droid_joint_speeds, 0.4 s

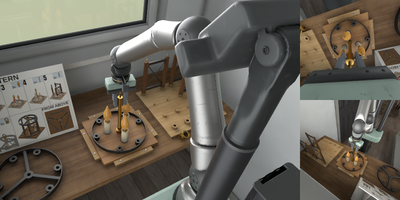R joints 8 26 16 108 -9 48 -157, 522 40 959, 0 0 -100, 17 99 0, 30. Torso joints 520. Camera -203 416 1719, 60 -44 -67, -51 -85 10

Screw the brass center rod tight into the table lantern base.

[0.60, 0.13, 0.77, 0.00, -0.46, 0.08, -0.54, 0.72, -0.002]
